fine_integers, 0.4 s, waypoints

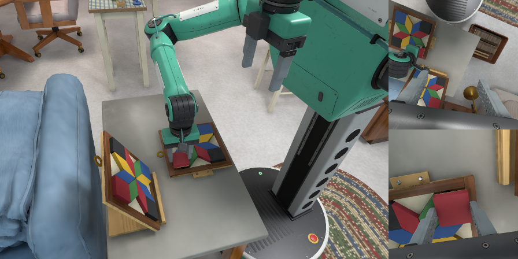R 477 -106 54, 1 0 -100, 98 -19 1, 53. L 391 79 464, 0 -1 -100, 0 100 -1, 79. Camera 712 411 724, -35 -63 -69, -90 44 5
47671,-10600,5400,24148,19977,27,5339,39119,7892,46362,-19,31385,-167,7950

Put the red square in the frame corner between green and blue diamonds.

47402,-10776,4352,24155,19971,20,4847,39124,7896,46357,-16,31381,-155,7950
